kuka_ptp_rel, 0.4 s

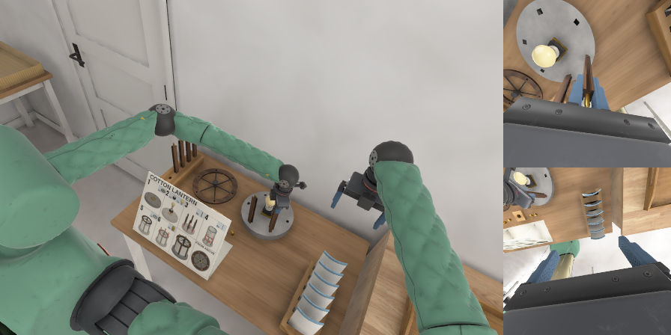R joints 3 113 10 115 116 -91 27, 568 -551 1350, 0 0 -100, 0 -100 0, 110. L joints 87 -3 -100 78 -91 79 26, 726 -307 985, 0 0 -100, -83 -56 0, 15. Torso joints 771. Base. Camera 2 -463 1981, 63 26 -73, 49 -86 11

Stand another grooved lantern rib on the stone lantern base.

L: PTP_REL {A1 0.40, A2 0.11, A3 0.32, A4 0.25, A5 0.29, A6 0.36, A7 0.07}
L: GRIP(0.0)
